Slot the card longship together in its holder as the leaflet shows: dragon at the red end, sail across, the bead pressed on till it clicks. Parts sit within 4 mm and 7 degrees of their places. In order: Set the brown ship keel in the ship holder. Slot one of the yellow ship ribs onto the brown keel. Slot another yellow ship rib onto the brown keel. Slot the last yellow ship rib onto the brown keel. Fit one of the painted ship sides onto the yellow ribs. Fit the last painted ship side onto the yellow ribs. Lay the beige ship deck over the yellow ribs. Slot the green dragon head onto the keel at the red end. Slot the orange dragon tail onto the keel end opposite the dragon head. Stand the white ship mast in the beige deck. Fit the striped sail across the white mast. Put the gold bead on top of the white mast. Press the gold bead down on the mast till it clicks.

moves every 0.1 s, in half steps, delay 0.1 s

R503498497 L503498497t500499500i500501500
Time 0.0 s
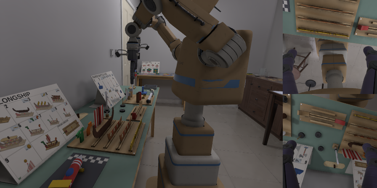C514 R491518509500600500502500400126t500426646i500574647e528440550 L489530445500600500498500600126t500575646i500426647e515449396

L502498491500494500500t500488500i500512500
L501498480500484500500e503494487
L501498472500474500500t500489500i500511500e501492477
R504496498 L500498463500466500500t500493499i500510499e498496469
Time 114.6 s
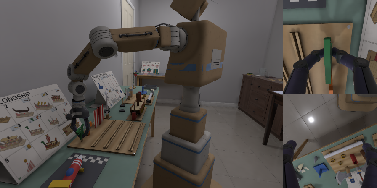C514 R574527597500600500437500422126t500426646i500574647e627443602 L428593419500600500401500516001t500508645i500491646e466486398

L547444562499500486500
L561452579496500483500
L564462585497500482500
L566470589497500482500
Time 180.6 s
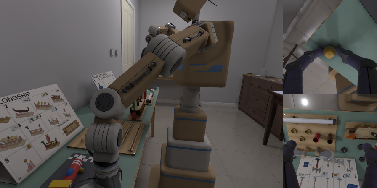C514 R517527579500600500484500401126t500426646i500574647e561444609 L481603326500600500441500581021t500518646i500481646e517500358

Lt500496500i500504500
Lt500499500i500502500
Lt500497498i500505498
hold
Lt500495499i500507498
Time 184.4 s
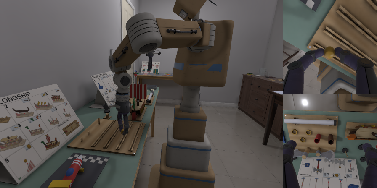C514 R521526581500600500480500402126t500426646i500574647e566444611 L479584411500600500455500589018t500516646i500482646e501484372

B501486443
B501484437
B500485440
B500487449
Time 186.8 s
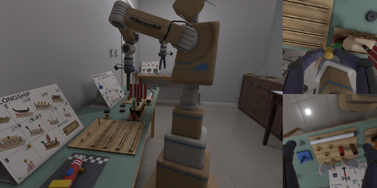C514 R548527601500600500458500409126t500426646i500574647e598443618 L482548487499600500498500600016t500515645i500483646e479456438

L533462600500516500500
L534462601503516500500
L534462598503514500500
L530466587502512501500
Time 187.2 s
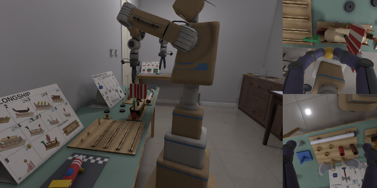C514 R548527601500600500458500409126t500426646i500574647e598443618 L489540508499600500508500600016t500515645i500483646e486452457

L528470577500512500500
L519480551500508500500
L512486529503504500500
L506494511503502500500
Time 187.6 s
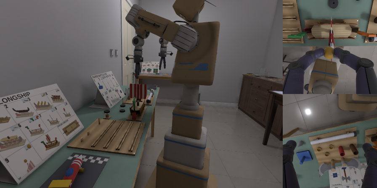C514 R548527601500600500458500409126t500426646i500574647e598443618 L494536521499600499514501599016t500515645i500483646e494450468

hold
hold
hold
hold
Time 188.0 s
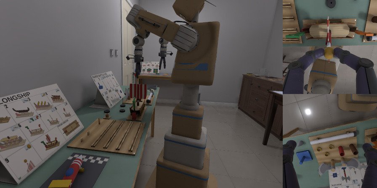C514 R548527601500600500458500409126t500426646i500574647e598443618 L494536521499600500515500599016t500515645i500483646e494450469

hold
L501498493
hold
hold
hold
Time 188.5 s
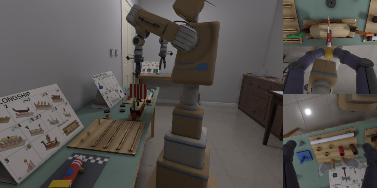C514 R548527601500600500458500409126t500426646i500574647e598443618 L494536521499600500515500599016t500515645i500483646e494450468

L503506497
L504514495
L504516495
L503512497
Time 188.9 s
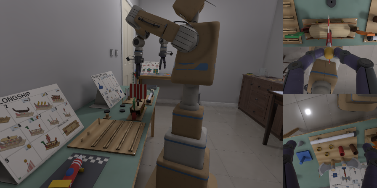C514 R548527601500600500458500409126t500426646i500574647e598443618 L495538521499600500515500599016t500515645i500483646e493452468

L503510497
L501506496
L501502496
hold
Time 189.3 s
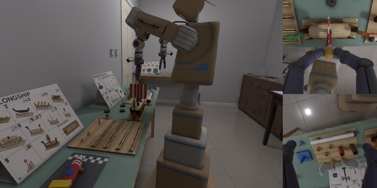C514 R548527601500600500458500409126t500426646i500574647e598443618 L495540521499600500515500599016t500515645i500483646e493453469

hold
L501498498
L501502498499500502500
L501506498
L501506498
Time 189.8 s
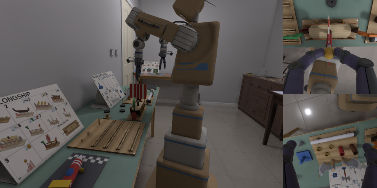C514 R548527601500600500458500409126t500426646i500574647e598443618 L495541521499600499515501599016t500515645i500483646e493453470

L503506497
L501506496
L500506497
L500506497
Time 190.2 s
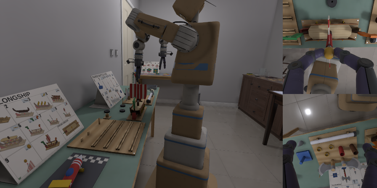C514 R548527601500600500458500409126t500426646i500574647e598443618 L494543521499600499515501599016t500515645i500483646e493455470

L501506498501500498500
L503504497
L501500496
hold
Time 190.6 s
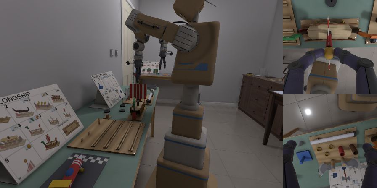C514 R548527601500600500458500409126t500426646i500574647e598443618 L494544521499600500515500599016t500515645i500483646e492455470

hold
Lt500494498i500510497
Lt500499500i500501500
Lt500502500i500498500
Lt500504500i500496500
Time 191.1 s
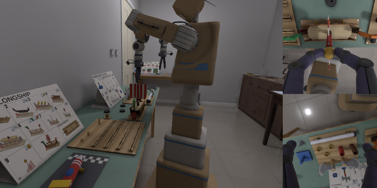C514 R548527601500600500458500409126t500426646i500574647e598443618 L494544521499600500515500599019t500516646i500481647e492455470

Lt500509500i500492500
Lt500510500i500492500
Lt500507500i500496500
hold
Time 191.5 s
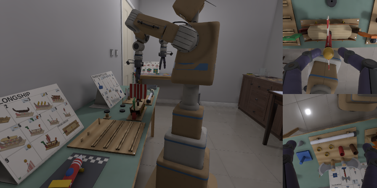C514 R548527601500600500458500409126t500426646i500574647e598443618 L494544521499600500515500599036t500526646i500474647e492455470

hold
hold
L503510497
L503526497
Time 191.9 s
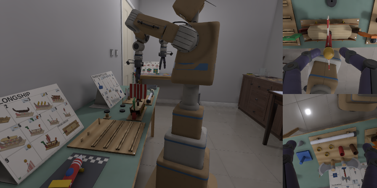C514 R548527601500600500458500409126t500426646i500574647e598443618 L495545521499600500515500599036t500526646i500474647e492456470

L503546497
L504560495
L504564495
L502560494
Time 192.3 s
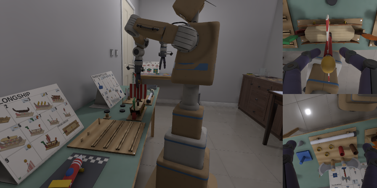C514 R548527601500600500458500409126t500426646i500574647e598443618 L495557521499600499515501599036t500527646i500474647e491464472

L503542497
L503528497
L501516498
L503510497
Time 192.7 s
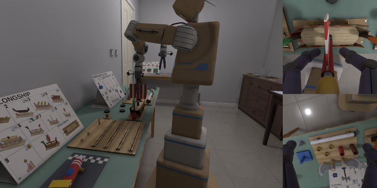C514 R548527601500600500458500409126t500426646i500574647e598443618 L495564521499600500515500599036t500527646i500474647e491469473

L501510496
L501510496
L501512496
L501516496
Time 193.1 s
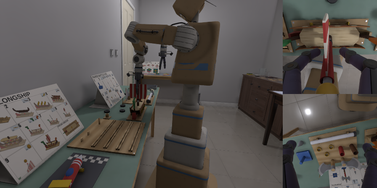C514 R548527601500600500458500409126t500426646i500574647e598443618 L495566521499600500515500599036t500527646i500474647e490470473

L501518496
L501522496
hold
hold
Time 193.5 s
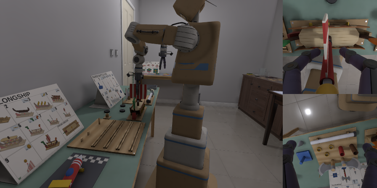C514 R548527601500600500458500409126t500426646i500574647e597443618 L495566521499600500515500599036t500527646i500474647e491470473

hold
L501510493
L502496494
L502472494
L504448495
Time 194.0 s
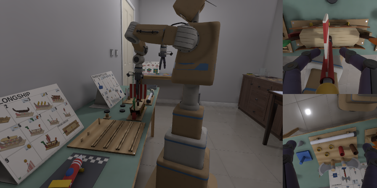C514 R548527601500600500458500409126t500426646i500574647e598444618 L495565521499600500515500599036t500527646i500474647e490468473

L504434495
L503430497
L503436497
L500442497
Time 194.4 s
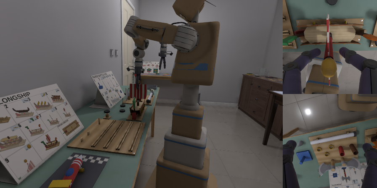C514 R548527601500600500458500409126t500426646i500574647e598443618 L495552521499600500515500599036t500527646i500474647e491460470

L500456497
L501470496
L503486497
hold
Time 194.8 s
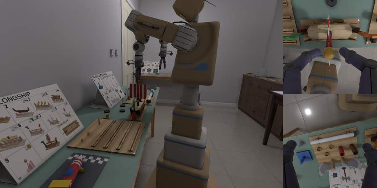C514 R548527601500600500458500409126t500426646i500574647e598443618 L495544521499600500515500599036t500527646i500474647e492456469

hold
hold
L501498496501502498500
L502498494t500496500i500505500
hold
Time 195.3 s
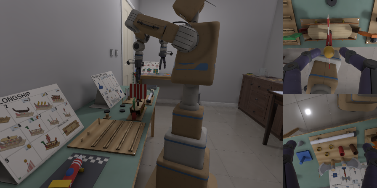C514 R548527601500600500458500409126t500426646i500574647e598443618 L495544521500600500516500599036t500526646i500474647e492456469

Lt500496500i500505500
Lt500496500i500505500
Lt500496500i500505500
Lt500496500i500505500
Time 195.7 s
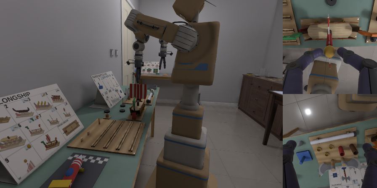C514 R548527601500600500458500409126t500426646i500574647e598443618 L495544520500600500516500599024t500521646i500480647e492456469

Lt500496500i500505500
Lt500501500i500501500
Lt500497499i500505498
Lt500494498i500510496
Lt500491497i500513495
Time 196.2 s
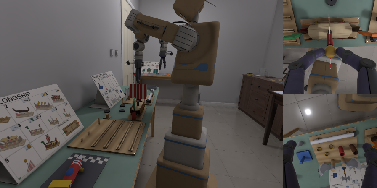C514 R548527601500600500458500409126t500426646i500574647e598443618 L495544520500600500516500599019t500519646i500484647e492456469

L501492496
L501488496t500491497
hold
L501494498
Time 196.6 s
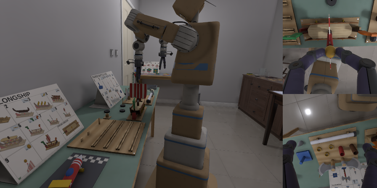C514 R548527601500600500458500409126t500426646i500574647e598443618 L495543520500600500516500599017t500518646i500484646e492455469

hold
hold
hold
L500500497
L500504497500498500500
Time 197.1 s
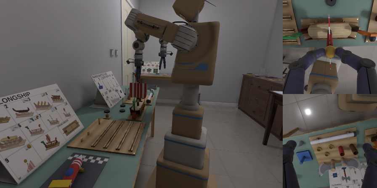C514 R548527601500600500458500409126t500426646i500574647e598443618 L495543521500600500516500599017t500518646i500484646e492455469

L500506497
L501504498
L501502498
hold
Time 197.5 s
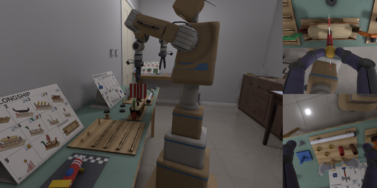C514 R548527601500600500458500409126t500426646i500574647e598443618 L495544521500600500515500599017t500518646i500484646e492456469

hold
Lt500494498i500509497
Lt500498499i500503499
Lt500501500i500499500
Lt500503500i500497500
Lt500505500i500495500
Lt500508500i500491500
Lt500505500i500493500
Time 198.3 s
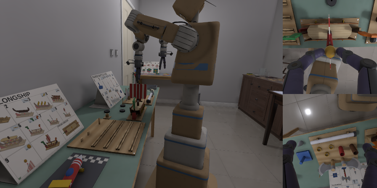C514 R548527601500600500458500409126t500426646i500574647e598443618 L495544521500600500515500599025t500522646i500480646e492456469

hold
hold
hold
hold
